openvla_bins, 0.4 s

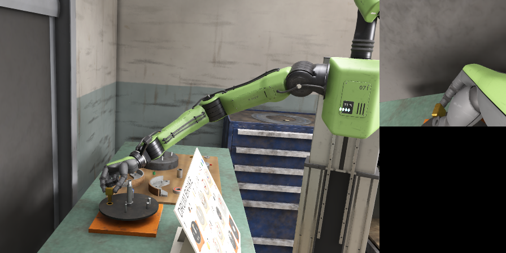R -252 197 1137, -7 69 -72, -100 -4 6, 9, tips 15 30 124, 15 64 125, 7 45 62, -10 43 56. Base. Camera 1380, 6 -97 -22

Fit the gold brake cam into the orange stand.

129 135 131 128 125 131 0 128 128 128 128 128 128 128 128 128 128 128 128 128 128 128
